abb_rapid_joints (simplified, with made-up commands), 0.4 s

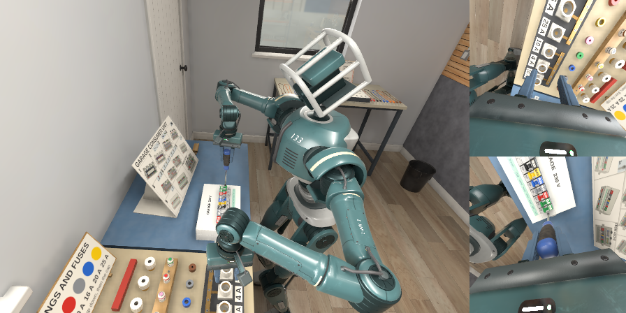R joints 97 40 -85 128 -80 94 18, 326 -111 229, 0 1 -100, 94 -34 0, 29. L joints 75 78 -68 113 -91 97 -56, 393 377 196, 2 0 -100, 100 -1 2, 42. Torso joints 453. Base. Camera 473 730 847, -17 -80 -58, -98 17 6
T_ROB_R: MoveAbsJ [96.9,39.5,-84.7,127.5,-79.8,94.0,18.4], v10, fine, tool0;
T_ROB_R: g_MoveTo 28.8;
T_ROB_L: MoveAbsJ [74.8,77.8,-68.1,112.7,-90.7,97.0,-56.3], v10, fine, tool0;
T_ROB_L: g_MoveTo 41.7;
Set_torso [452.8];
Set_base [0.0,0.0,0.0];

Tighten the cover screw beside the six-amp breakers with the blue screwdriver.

T_ROB_R: MoveAbsJ [99.4,40.0,-88.0,127.2,-79.5,91.8,70.9], v40, fine, tool0;
T_ROB_R: g_MoveTo 0.2;
T_ROB_L: MoveAbsJ [74.8,77.7,-68.1,112.6,-90.8,97.0,-56.3], v10, fine, tool0;
Set_base [-0.1,-0.2,0.0];
